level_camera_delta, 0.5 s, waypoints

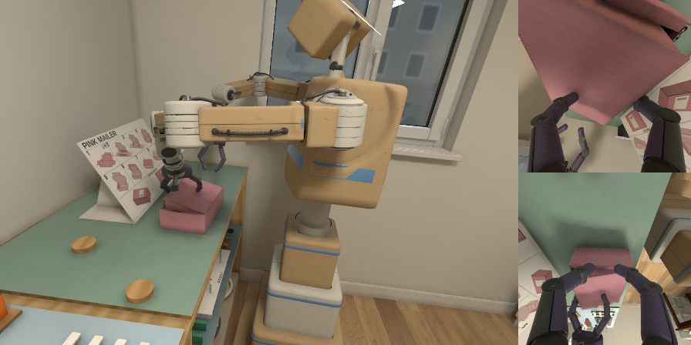R -163 396 997, -5 93 -37, 99 0 -13, 28, tips 0 -23 146, 0 22 147. L -229 423 830, 3 86 51, -97 14 -17, 74, tips 0 43 146, 0 -48 147. Base. Camera 530, 3 37 93, 100 -8 0

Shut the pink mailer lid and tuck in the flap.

R500500500500500500501t500501501i500500500 L497506495499509506482t500490499i500519499 B500500500
